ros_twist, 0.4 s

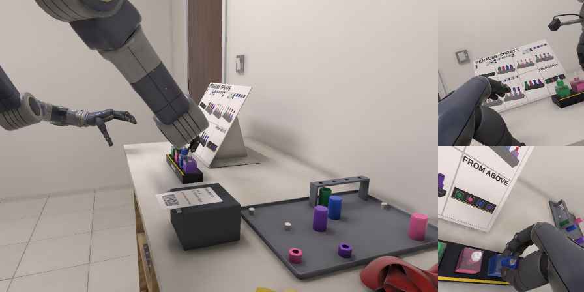R 516 -123 918, 0 1 -100, 41 -91 0, 13, tips 15 33 124, 24 60 125, 6 62 125, -10 43 56, -22 42 51. L 604 199 929, 16 -73 -66, -57 48 -66, 96, tips 15 12 123, 21 -106 124, 4 -106 125, -13 -107 122, -28 -104 102. Base. Camera -263 -584 1149, 89 39 -24, 41 -91 1

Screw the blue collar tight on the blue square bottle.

right_twist: {linear: {x: 0.001, y: 0.001, z: 0.000}, angular: {x: 0.00, y: 0.00, z: 0.00}}
right_gripper: {position: 0.015}
right_thumb: {thumb_x: -0.003, thumb_y: -0.045, thumb_z: 0.013}
right_index: {index_x: 0.004, index_y: 0.023, index_z: 0.007}
right_middle: {middle_x: 0.001, middle_y: 0.032, middle_z: 0.011}
right_ring: {ring_x: 0.000, ring_y: 0.000, ring_z: 0.000}
right_little: {little_x: 0.000, little_y: 0.000, little_z: 0.000}
left_twist: {linear: {x: 0.000, y: 0.000, z: 0.000}, angular: {x: 0.00, y: 0.00, z: 0.00}}
left_gripper: {position: 0.096}
left_thumb: {thumb_x: 0.000, thumb_y: 0.000, thumb_z: 0.000}
left_index: {index_x: 0.000, index_y: 0.000, index_z: 0.000}
left_middle: {middle_x: 0.000, middle_y: 0.000, middle_z: 0.000}
left_ring: {ring_x: 0.000, ring_y: 0.000, ring_z: 0.000}
left_little: {little_x: 0.000, little_y: 0.000, little_z: 0.000}
cmd_vel: {linear: {x: 0.000, y: 0.000}, angular: {z: 0.000}}
